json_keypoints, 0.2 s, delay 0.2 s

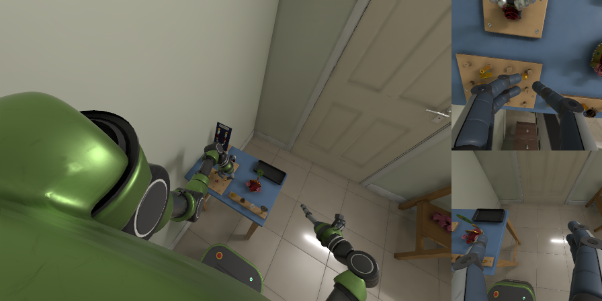R 466 -189 275, 76 11 -64, 14 -99 0, 126, tips 0 -75 146, 12 74 147, -12 74 147. L 488 291 61, 0 1 -100, 3 -100 -1, 17, tips 0 18 146, 12 -17 147, -12 -17 147. Base. Head 32 56. Camera 94 39 1024, 47 30 -83, 54 -84 0
{"right": {"points": [374.7, -201.9, 352.3, 455.1, -116.4, 275.0, 476.1, -261.0, 275.2], "thumb": [0.0, -74.9, 145.6], "index": [11.5, 73.7, 146.7], "middle": [-11.5, 73.7, 146.7]}, "left": {"points": [488.1, 290.4, 180.9, 488.9, 272.4, 60.9, 487.8, 309.7, 61.0], "thumb": [0.0, 17.7, 145.8], "index": [11.5, -16.7, 146.7], "middle": [-11.5, -16.8, 146.7]}, "base": [0.0, 0.0, 0.000], "head": [0.567, 0.972]}

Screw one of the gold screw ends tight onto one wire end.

{"right": {"points": [374.2, -202.3, 352.3, 454.7, -116.8, 275.2, 475.7, -261.4, 275.3], "index": [11.5, 73.6, 146.8], "middle": [-11.5, 73.6, 146.8]}, "left": {"points": [488.9, 290.8, 174.3, 488.9, 272.2, 54.3, 487.5, 309.7, 54.4], "thumb": [0.0, 18.0, 145.8], "middle": [-11.5, -17.1, 146.3]}, "base": [0.0, -0.2, 0.000], "head": [0.566, 0.972]}
